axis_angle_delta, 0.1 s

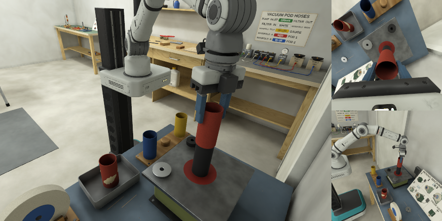R 656 -334 323, 1 0 -100, 49 87 1, 55. Base. Camera 791 -710 549, -51 70 -50, 79 61 5

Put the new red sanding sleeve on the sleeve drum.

position: 0.0 0.0 -0.4; gripper: 5.2
base: 0.0 0.0 0.0
